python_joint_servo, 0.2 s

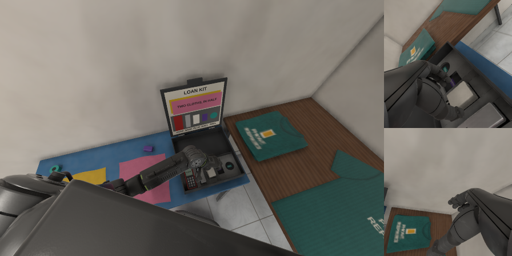R joints -25 147 55 74 117 -80 31, 530 -219 731, 0 0 -100, 100 0 0, 81, tips 13 -10 103, 18 89 104, 3 90 105, -11 90 102, -24 88 86. L joints 8 18 -45 98 29 -55 -18, 382 -6 52, 0 0 -100, -50 87 0, 52, tips 13 -7 105, 18 -72 106, 4 -71 105, -10 -72 103, -23 -72 92. Torso joints 866. Base. Head 16 54. Camera 123 19 745, 56 16 -81, 28 -96 0
right.servo_j([-0.438, 2.557, 0.967, 1.299, 2.049, -1.394, 0.548])
right.gripper.move(0.081)
right.move_thumb(0.013, -0.010, 0.103)
right.move_index(0.018, 0.089, 0.104)
right.move_middle(0.003, 0.090, 0.105)
right.move_ring(-0.011, 0.090, 0.102)
right.move_little(-0.024, 0.088, 0.086)
left.servo_j([0.132, 0.310, -0.781, 1.711, 0.502, -0.962, -0.320])
left.gripper.move(0.052)
left.move_thumb(0.013, -0.007, 0.105)
left.move_index(0.018, -0.072, 0.106)
left.move_middle(0.004, -0.071, 0.105)
left.move_ring(-0.010, -0.072, 0.103)
left.move_little(-0.023, -0.072, 0.092)
torso.move(0.866)
base.move(0.000, 0.000, 0.000)
head.move(0.280, 0.951)

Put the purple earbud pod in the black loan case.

left.servo_j([0.086, 0.385, -0.700, 1.888, 0.474, -1.057, -0.206])
left.gripper.move(0.056)
left.move_thumb(0.013, -0.005, 0.105)
left.move_index(0.018, -0.074, 0.106)
left.move_middle(0.004, -0.073, 0.105)
left.move_ring(-0.010, -0.073, 0.102)
left.move_little(-0.022, -0.074, 0.092)
